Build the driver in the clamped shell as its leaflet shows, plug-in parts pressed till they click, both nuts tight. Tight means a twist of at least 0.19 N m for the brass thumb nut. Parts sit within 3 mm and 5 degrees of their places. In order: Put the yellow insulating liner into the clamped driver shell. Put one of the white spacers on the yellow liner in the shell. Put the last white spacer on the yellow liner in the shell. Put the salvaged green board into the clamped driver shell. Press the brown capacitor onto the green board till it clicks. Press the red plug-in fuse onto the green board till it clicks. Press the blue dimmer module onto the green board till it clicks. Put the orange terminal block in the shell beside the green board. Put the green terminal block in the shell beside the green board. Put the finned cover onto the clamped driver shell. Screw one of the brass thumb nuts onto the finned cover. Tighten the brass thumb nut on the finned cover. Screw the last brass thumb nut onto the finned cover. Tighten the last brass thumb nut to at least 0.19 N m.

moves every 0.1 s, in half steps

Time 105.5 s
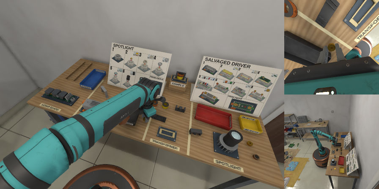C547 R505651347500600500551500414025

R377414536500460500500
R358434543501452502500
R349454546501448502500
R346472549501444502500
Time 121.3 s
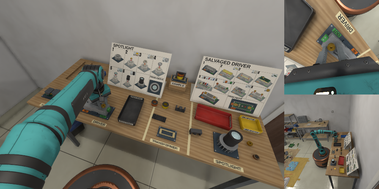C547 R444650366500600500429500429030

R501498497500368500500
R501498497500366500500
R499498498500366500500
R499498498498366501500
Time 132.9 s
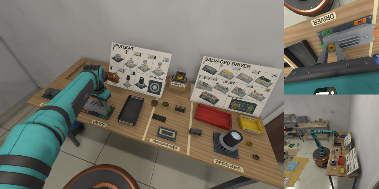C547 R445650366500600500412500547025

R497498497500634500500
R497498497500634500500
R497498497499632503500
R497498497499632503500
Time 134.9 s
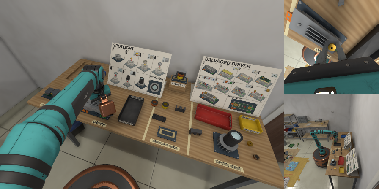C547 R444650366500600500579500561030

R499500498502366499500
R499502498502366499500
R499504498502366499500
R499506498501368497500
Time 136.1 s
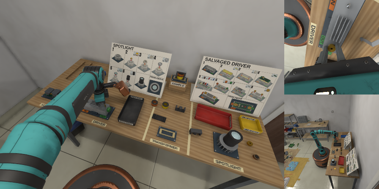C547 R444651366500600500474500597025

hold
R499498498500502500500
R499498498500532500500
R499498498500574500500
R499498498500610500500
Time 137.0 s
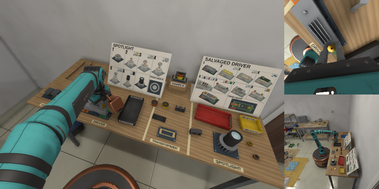C547 R444651366500600500569500572025

R499498498500554500510
R499498496500518500505
R499498496500500500500
R499498498500468500500
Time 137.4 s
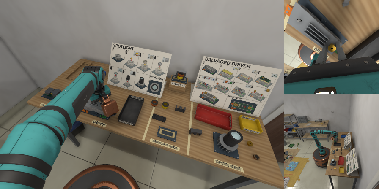C547 R444651366500600500579500562030

R499498498500426500500
R500498500500390500500
R499498498502374499500
R499498498502372499500
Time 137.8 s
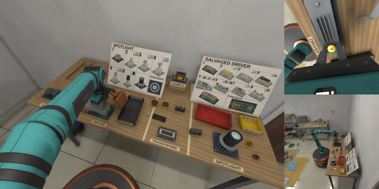C547 R444651366500600500527500596030

R499498498502374499500
R499498498500404500500
R499498498500446500500
hold
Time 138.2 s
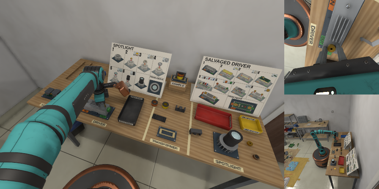C547 R444651366500600499474501597030

hold
hold
R499498498502502499470
hold
hold
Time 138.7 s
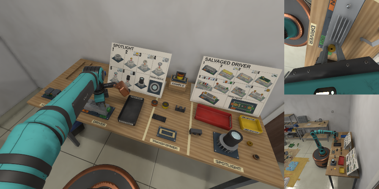C547 R444651366500600500475500597025

R499498498500500500500
R499498498500512500500
R499498498500554500500
R499498498500596500500
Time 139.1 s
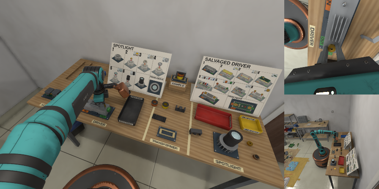C547 R444651366500600500492500600025

R499498498500624500500
R499498498500628500500
R499498498500612500500
R499498498500586500500
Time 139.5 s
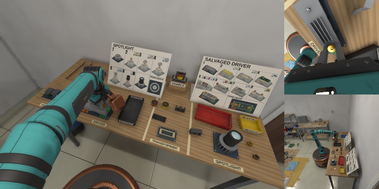C547 R444651366500600500560500580025

R499498496500552500500
hold
hold
hold
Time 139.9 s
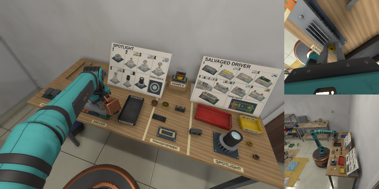C547 R444651366500600500572500569025

R499496496500512500500
R499496496500522500500
R499498496500522500500
hold
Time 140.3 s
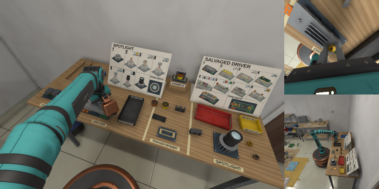C547 R444651366501600500579499562025

hold
hold
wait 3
R499498496499500503510
R499498496499500503505
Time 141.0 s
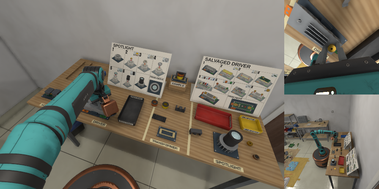C547 R444651366500600500579500561035

hold
hold
R499498498500492500500
R499498498502452499500
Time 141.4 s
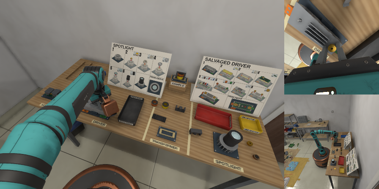C547 R444651366500600500578500563030

R499498498502416499500
R499498498500422500500
R499498498500456500500
hold
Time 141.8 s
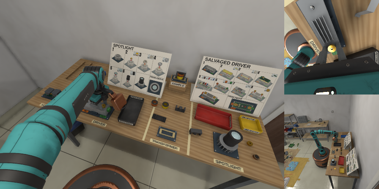C547 R444652366500600500547500588030

hold
hold
R499496498500500500470
hold
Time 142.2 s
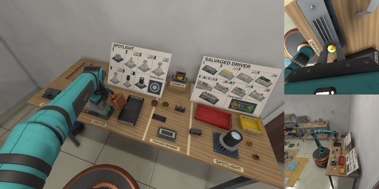C547 R444651366500600500547500588025

hold
hold
R499498498500504500500
R499498498500524500500
R499498498500544500500
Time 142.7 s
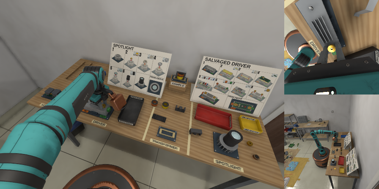C547 R444651366500600500553500585025

R501498497500542500500
hold
hold
R499496496
hold
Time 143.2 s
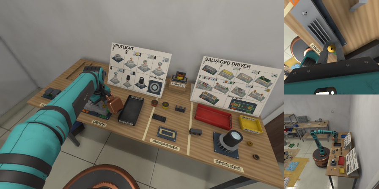C547 R444651366500600500564500577025

R499496496500502500510
R499496496500502500506
hold
hold
hold
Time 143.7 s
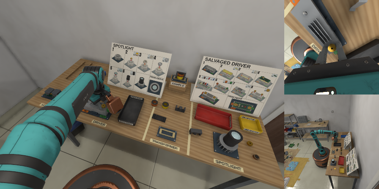C547 R444651366500600500565500576031

hold
R503472497
R511446496500496500505
R533426491500488500500
R561428488500478500500
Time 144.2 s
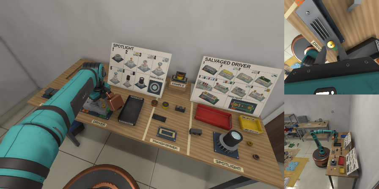C547 R446644366500600500563500578036

R601440481500464500500
R635452474499452498500
R658468469499444498500
R666480466501442497500
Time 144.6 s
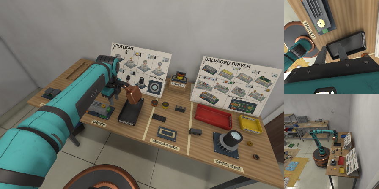C547 R467635362499600500541500591036

R668490466501442497500
R668496466501440497500
R670502467499440498500
R670506467499440496500
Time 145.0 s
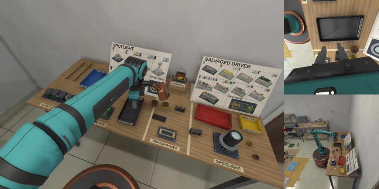C547 R496634357499600500506500600036

R670508467499440496500
R670508465501440496500
R670508465501440497500
R671508464501440497500
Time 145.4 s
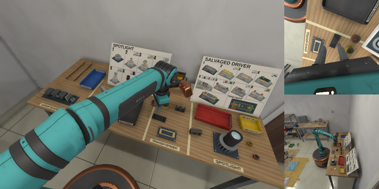C547 R525636351499600500470499595036

R669508463499440498500
R669506463499440496500
R669504463499440496500
R670504465501440497500
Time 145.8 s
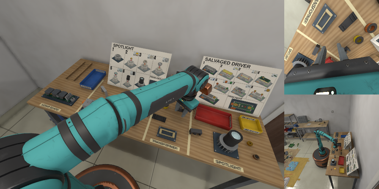C547 R555637345499600500438499578036

R670504467499440498500
R670504467499440498500
R668504467499440498500
R668504467499440498500
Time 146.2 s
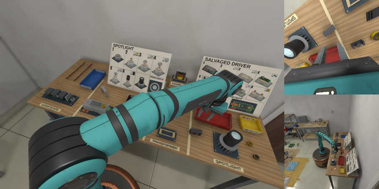C547 R584637340499600500414499551036

R667504464499440498500
R665504458499438498500
R662508448499438498500
R658512442499436498500
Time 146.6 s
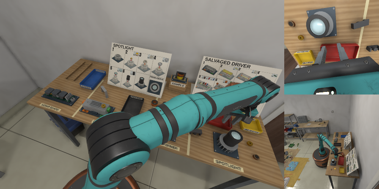C547 R614638333499600500401499515036

R646526437499434498500
R630540436499434498500
R601556443499438498500
R575564452499446498500
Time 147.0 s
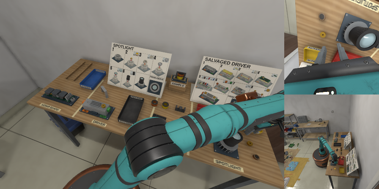C547 R638645322500600500403500476036

R546560466499458498500
R526548477500470500500
R513526487500484500500
hold
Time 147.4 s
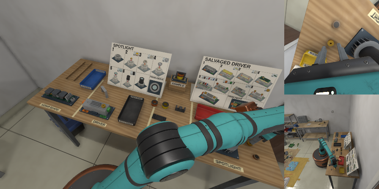C547 R645655317500600500411500455036

hold
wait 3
R496496501
hold
hold
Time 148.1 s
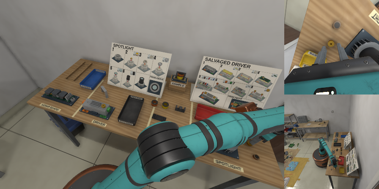C547 R645655317500600500411500455036

R497508503
R497520505
R500532506
R499536503
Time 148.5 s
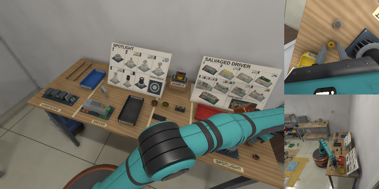C547 R645659318500600500411500455036

R498532501
R497524499
hold
hold
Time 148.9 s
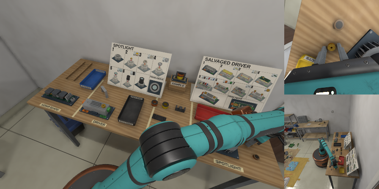C547 R645663318500600500411500455036

hold
hold
R496498501500500500465
hold
hold
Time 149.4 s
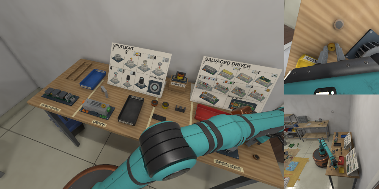C547 R645663318500600500411500455025

R497496499
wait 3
R492464503499498498500
R486430509499494498500
R461398523499484498500
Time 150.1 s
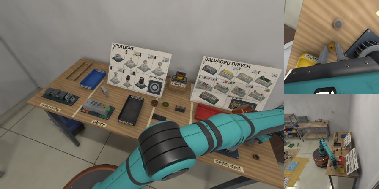C547 R644659319500600500411500454025

R435390540500472500500
R401398558500458500500
R375408569500448500500
R352428570501442502500
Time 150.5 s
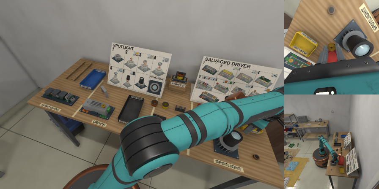C547 R630642327501600500423500436025

R342444565501440502500
R334464557501440502500
R329476548501442502500
R322486542501442502500
